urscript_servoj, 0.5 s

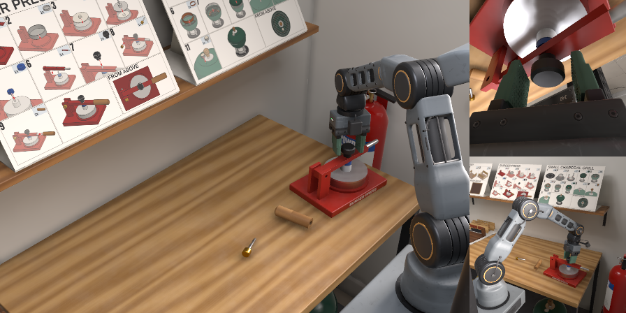R joints 32 29 93 1 65 4, 453 -241 123, -11 9 -99, -59 -81 0, 53. Torso joints 501. Base. Camera -263 987 1068, 55 -60 -57, -74 -68 0
servoj([0.5550, 0.5121, 1.6289, 0.0151, 1.1431, 0.0717])
rq_move(111)
set_torso([0.501])
set_base([0.000, 0.000, 0.0000])

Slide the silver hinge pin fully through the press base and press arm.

servoj([0.5066, 0.4232, 1.6492, 0.0255, 1.2089, 0.1425])
rq_move(136)
